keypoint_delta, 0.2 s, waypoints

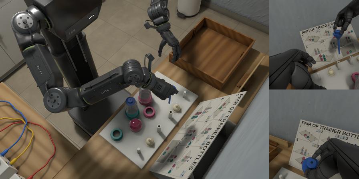R 90 814 496, 34 85 40, 76 0 -65, 18, tips 13 19 104, 12 61 105, 5 37 54, -8 35 48, -18 35 43. L 90 854 688, -18 88 -45, -79 14 60, 60, tips 13 -3 105, 18 -76 106, 3 -76 105, -10 -76 102, -23 -77 91. Base. Camera 1074, -5 85 52, 100 6 0

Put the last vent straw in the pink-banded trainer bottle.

R467487529501499497480499520t500507499i501493499m500500500r500501500l500499501 L500500500496501503503499497t500500500i500499500m500500500r500500500l500500500 B500500500
